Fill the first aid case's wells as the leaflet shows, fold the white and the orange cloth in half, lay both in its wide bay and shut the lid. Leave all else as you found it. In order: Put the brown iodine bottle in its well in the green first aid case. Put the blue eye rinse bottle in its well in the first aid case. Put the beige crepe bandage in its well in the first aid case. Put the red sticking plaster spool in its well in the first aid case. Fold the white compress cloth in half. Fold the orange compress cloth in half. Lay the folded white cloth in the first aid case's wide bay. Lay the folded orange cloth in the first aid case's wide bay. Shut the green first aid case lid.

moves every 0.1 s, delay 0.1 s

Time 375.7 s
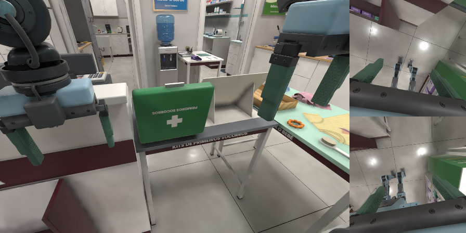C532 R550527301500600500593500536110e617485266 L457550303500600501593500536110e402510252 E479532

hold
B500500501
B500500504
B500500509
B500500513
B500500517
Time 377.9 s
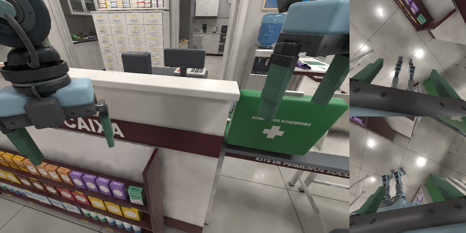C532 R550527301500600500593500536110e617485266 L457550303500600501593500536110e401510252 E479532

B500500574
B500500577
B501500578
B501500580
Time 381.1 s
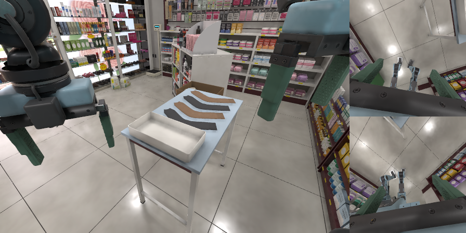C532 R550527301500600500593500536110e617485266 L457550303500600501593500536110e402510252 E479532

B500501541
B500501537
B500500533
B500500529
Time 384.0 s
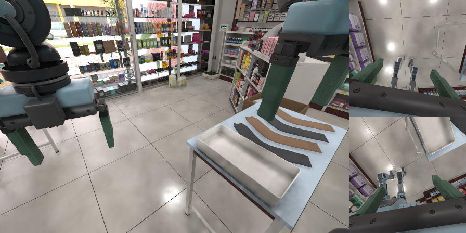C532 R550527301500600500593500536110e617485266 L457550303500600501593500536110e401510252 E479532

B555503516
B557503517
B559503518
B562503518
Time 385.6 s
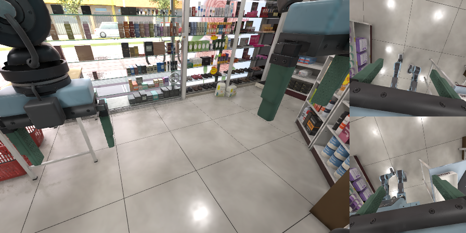C532 R550527301500600500593500536110e617485266 L457550303500600501593500536110e402510252 E479532

B575504523
B575504523
B575504522
B574504522
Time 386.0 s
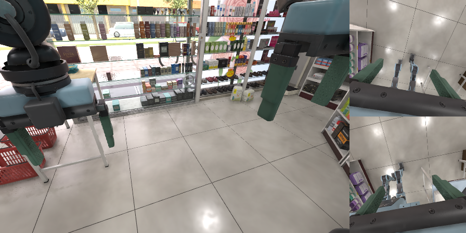C532 R550527301500600500593500536110e617485266 L457550303500600501593500536110e401510252 E479532

B573504522
B573504521
B572504521
B571504521
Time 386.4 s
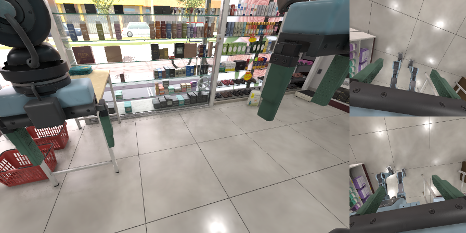C532 R550527301500600500593500536110e617485266 L457550303500600501593500536110e401510252 E479532

B569504521
B567504520
B566503520
B565503519
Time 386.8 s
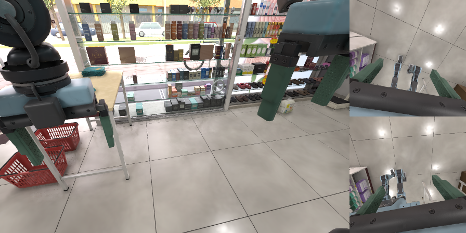C532 R550527301500600500593500536110e617485266 L457550303500600501593500536110e401510252 E479532

B563503519
B561503518
B558503517
B556503516
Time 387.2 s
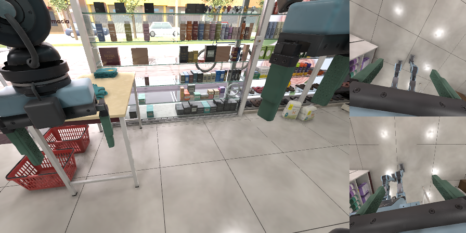C532 R550527301500600500593500536110e617485266 L457550303500600501593500536110e402510252 E479532

B553503516
B551502516
B548502515
B546502513
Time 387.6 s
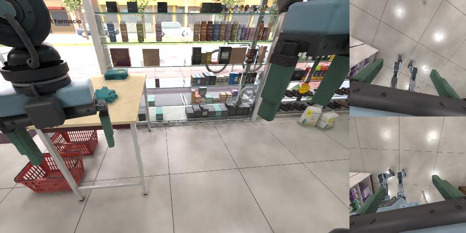C532 R550527301500600500593500536110e617485266 L457550303500600501593500536110e402510252 E479532

B543502512
B540502512
B536502511
B533501510
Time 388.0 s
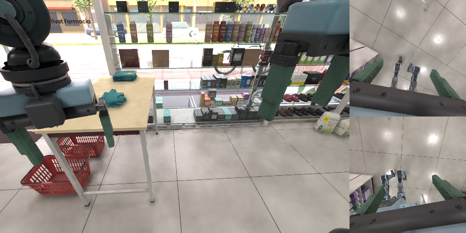C532 R550527301500600500593500536110e617485266 L457550303500600501593500536110e402510252 E479532

B530501509
B527501508
B524501507
B520501506
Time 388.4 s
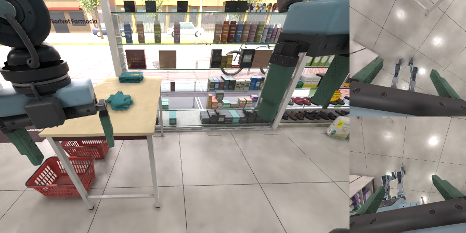C532 R550527301500600500593500536110e617485266 L457550303500600501593500536110e402510252 E479532

B517501505
B513500504
B509500503
B506500502
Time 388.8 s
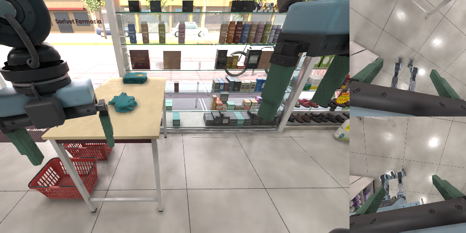C532 R550527301500600500593500536110e617485266 L457550303500600501593500536110e402510252 E479532

hold
B502501501
B505502503
B510504506
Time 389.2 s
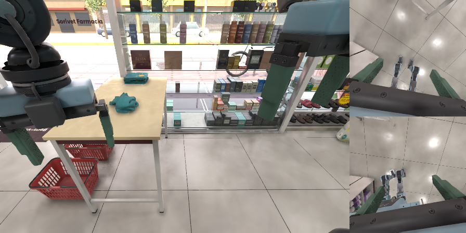C532 R550527301500600500593500536110e617485266 L457550303500600501593500536110e401510252 E479532

B515505509
B519507511
B523508513
B526510515
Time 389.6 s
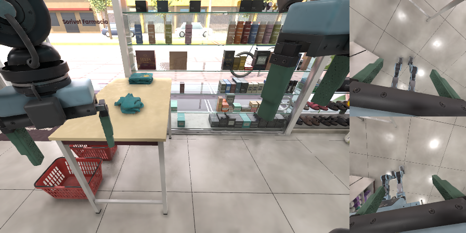C532 R550527301500600500593500536110e617485266 L457550303500600501593500536110e401510252 E479532

B530511518
B534513520
B538515523
B541516525
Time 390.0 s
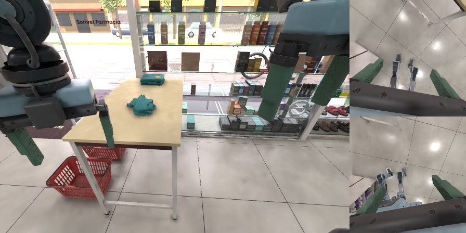C532 R550527301500600500593500536110e617485266 L457550303500600501593500536110e401510252 E479532

B544517526
B547518528
B550520530
B553521532
